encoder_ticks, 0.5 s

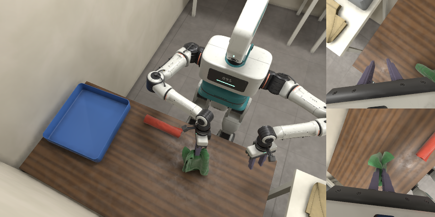R joints 101 16 -91 94 -94 83 -36, 500 5 196, 28 8 -96, -87 -41 -28, 11. L joints 121 58 -116 122 -91 86 -76, 425 297 175, 19 18 -97, 69 -72 0, 45. Torso joints 351. Base. Camera 917 47 1371, -42 -23 -87, -45 89 -2
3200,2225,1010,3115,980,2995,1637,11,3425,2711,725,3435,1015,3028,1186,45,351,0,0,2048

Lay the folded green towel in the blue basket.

3256,2421,1019,3206,974,2997,1588,5,3425,2711,725,3435,1015,3028,1186,45,351,0,0,2048
